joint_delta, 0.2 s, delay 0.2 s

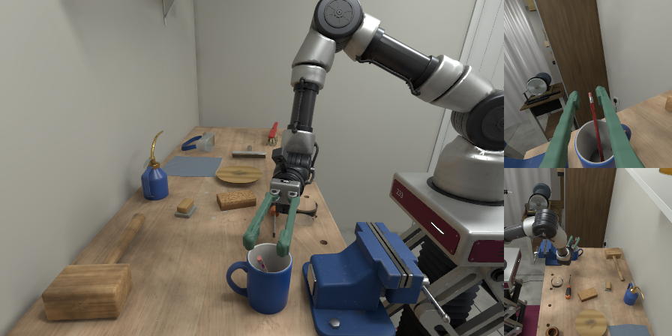R joints 18 57 25 119 100 63 3, 538 260 155, 28 96 -10, 96 -28 -1, 34. Torso joints 271. Camera 563 606 413, 0 -93 -37, -100 -1 2

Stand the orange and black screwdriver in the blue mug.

R519482495511479509514500
